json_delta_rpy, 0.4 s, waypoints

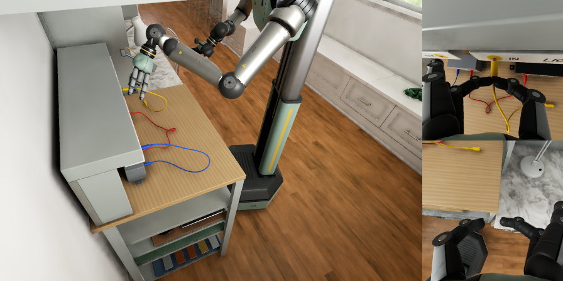R 409 -118 120, 63 20 -75, 45 -88 14, 24, tips 0 -22 129, 23 102 129, 0 20 130, -23 103 129. L 679 259 224, 48 43 -76, 35 -89 -28, 1, tips 0 12 130, 23 -90 140, 0 -7 132, -23 -88 140. Base. Camera 473 1108 783, -11 -69 -71, -99 11 5

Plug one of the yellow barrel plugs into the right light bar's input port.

{"right": {"position": {"x": -0.2, "y": -0.1, "z": 0.0}, "rotation": {"roll": 0.0, "pitch": -0.1, "yaw": 0.0}, "thumb": {"thumb_x": 0.0, "thumb_y": 0.1, "thumb_z": 0.1}, "index": {"index_x": 0.0, "index_y": 0.0, "index_z": -0.1}, "middle": {"middle_x": 0.0, "middle_y": -0.1, "middle_z": 0.1}, "ring": {"ring_x": 0.0, "ring_y": 0.3, "ring_z": -0.3}}, "left": {"position": {"x": 4.8, "y": 2.6, "z": 1.4}, "grip": 0.00, "thumb": {"thumb_x": 0.0, "thumb_y": -18.9, "thumb_z": -14.4}, "index": {"index_x": 0.0, "index_y": 1.7, "index_z": 0.9}, "middle": {"middle_x": 0.0, "middle_y": 29.7, "middle_z": -26.5}, "ring": {"ring_x": 0.0, "ring_y": 7.7, "ring_z": 4.2}}}
